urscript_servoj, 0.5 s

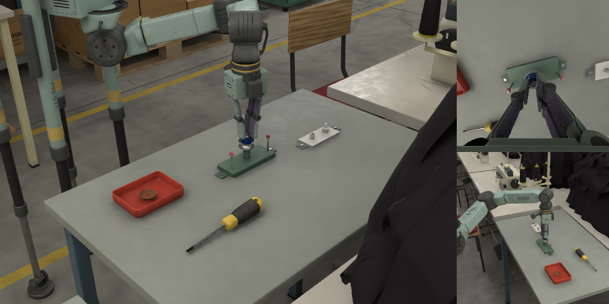R joints -28 102 79 91 77 101 151, 730 -168 92, 0 0 -100, 58 81 0, 13. Torso joints 560. Base. Camera 1233 -1251 725, -39 77 -50, 90 44 -2
servoj([-0.4966, 1.7851, 1.3719, 1.5894, 1.3479, 1.7605, 2.6304])
rq_move(228)
set_torso([0.560])
set_base([0.000, 0.000, 0.0000])

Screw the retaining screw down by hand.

servoj([-0.4979, 1.7801, 1.3665, 1.5935, 1.3543, 1.7625, 2.7031])
rq_move(196)
